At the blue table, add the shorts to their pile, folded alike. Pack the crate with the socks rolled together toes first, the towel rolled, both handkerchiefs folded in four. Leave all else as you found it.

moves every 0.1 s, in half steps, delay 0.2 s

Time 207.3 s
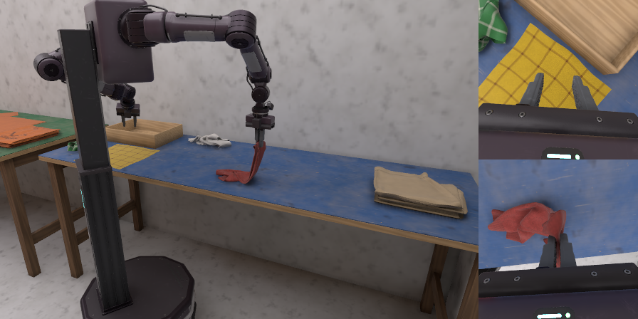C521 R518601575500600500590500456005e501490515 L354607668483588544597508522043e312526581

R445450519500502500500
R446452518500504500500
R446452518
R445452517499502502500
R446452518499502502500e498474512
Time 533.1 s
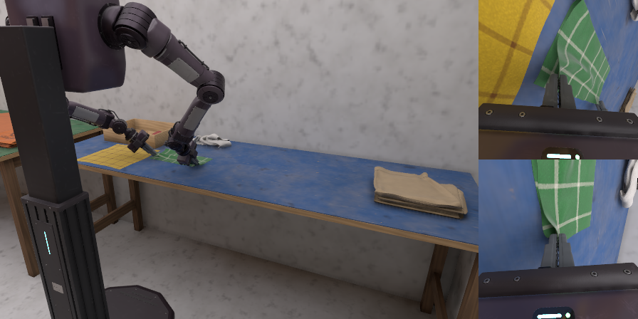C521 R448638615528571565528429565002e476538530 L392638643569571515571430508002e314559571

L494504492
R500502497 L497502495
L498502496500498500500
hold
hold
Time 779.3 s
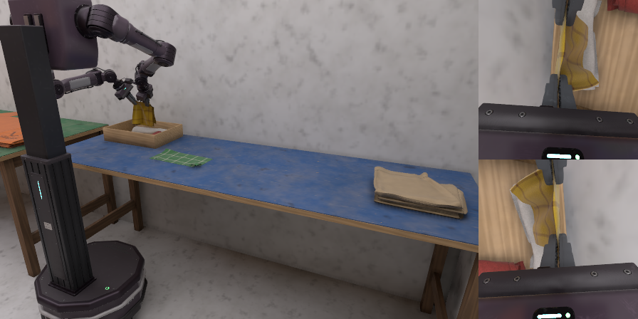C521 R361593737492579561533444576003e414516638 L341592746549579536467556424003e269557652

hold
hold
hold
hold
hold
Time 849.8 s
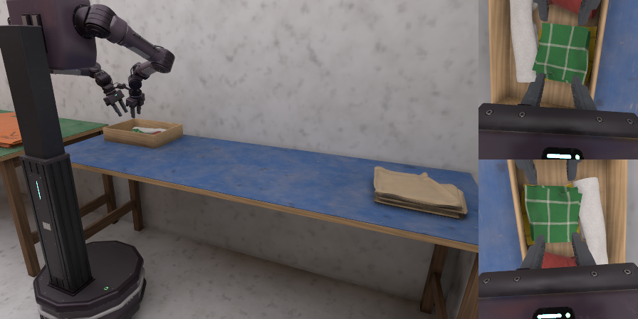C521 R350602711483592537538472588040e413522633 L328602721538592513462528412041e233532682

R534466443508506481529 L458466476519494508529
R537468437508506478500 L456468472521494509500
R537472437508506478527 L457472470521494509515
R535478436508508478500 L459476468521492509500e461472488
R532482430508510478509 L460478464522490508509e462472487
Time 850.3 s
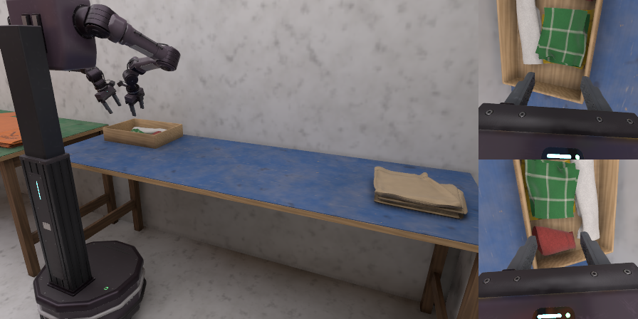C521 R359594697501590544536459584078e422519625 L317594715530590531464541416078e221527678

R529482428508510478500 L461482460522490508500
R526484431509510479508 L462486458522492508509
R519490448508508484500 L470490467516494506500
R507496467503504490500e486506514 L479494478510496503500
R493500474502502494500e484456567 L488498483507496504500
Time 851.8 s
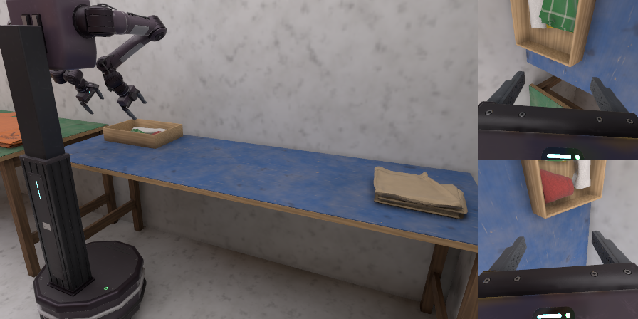C521 R370587668533578552531438572100e399487656 L301587698515578560469561428100e216508686

hold
R500502497
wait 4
R500502497
L501502496
hold
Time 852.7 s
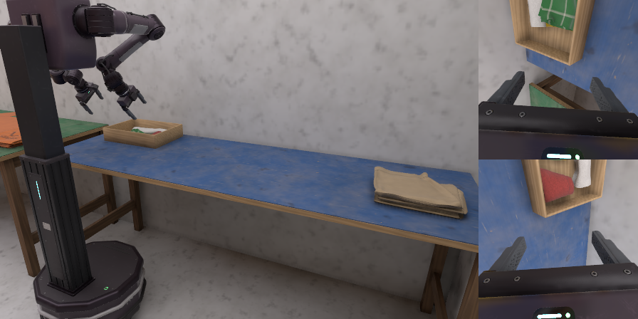C521 R370587668534579552531439573100e398487656 L301587698514579560468561428100e216507686

hold
L500500497
hold
hold
hold
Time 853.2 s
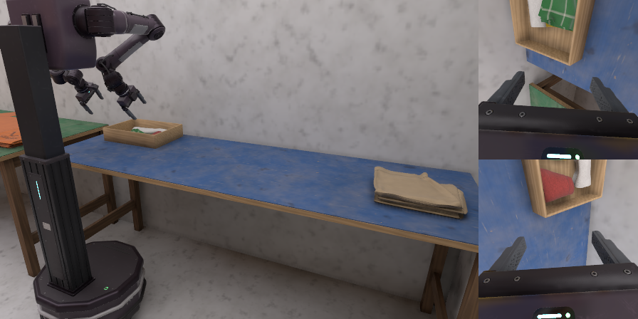C521 R370587668534579552531439573100e398487656 L301587698514579560468561428100e216507686

hold
hold
hold
hold
hold
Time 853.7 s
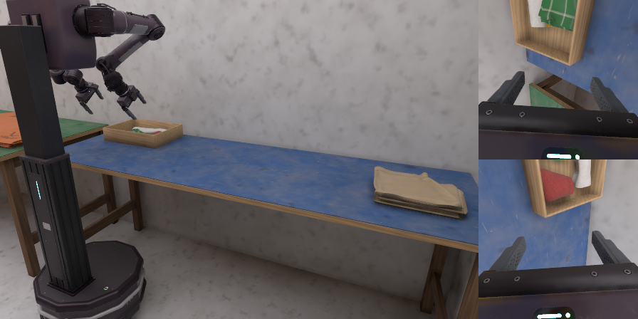C521 R370587668534579552531439573100e398487656 L301587698514579560468561428100e216507686

done
